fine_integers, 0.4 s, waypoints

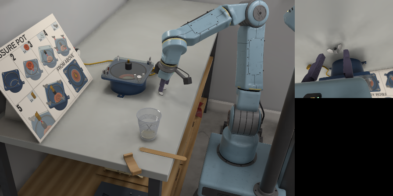R 384 68 40, 18 -2 -98, 12 99 1, 51. Camera 132 1173 732, 22 -81 -55, -96 -29 3
38371,6823,3985,1762,29530,-79,5055

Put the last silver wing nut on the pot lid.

38558,6837,1304,1773,29533,-86,5056
